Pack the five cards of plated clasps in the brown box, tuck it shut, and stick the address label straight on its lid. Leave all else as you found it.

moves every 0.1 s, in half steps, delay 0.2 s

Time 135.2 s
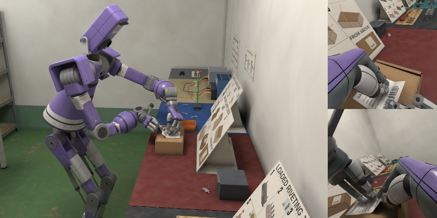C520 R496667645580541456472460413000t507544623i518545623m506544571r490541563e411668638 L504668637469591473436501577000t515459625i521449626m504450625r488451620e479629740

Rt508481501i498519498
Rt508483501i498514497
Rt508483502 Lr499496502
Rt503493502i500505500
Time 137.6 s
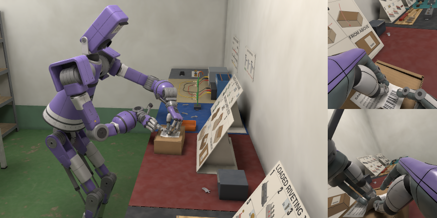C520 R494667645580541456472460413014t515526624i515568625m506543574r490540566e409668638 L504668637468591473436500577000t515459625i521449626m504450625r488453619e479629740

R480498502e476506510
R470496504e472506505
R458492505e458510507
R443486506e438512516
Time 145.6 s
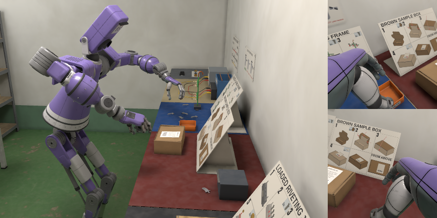C520 R471645586523590537597482482040t515509624i515584625m506543575r490540566e378561566 L515645716501590457408517534050t515486624i521420626m504421626r487420622e442599801

hold
hold
hold
hold
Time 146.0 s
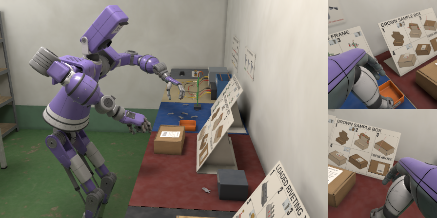C520 R471645586523590537597483482040t515509624i515584625m506543575r490540566e378561566 L515645716501590457408517534050t515486624i521420626m504421626r487420622e442599801

hold
hold
hold
hold
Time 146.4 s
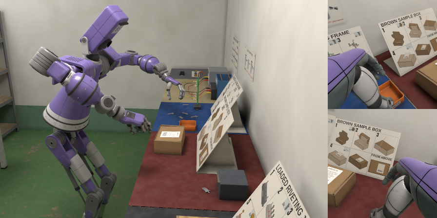C520 R471645586523590537597483482040t515509624i515584625m506543575r490540566e378561566 L515645716501590457408517534050t515486624i521420626m504421626r487420622e442599801

done
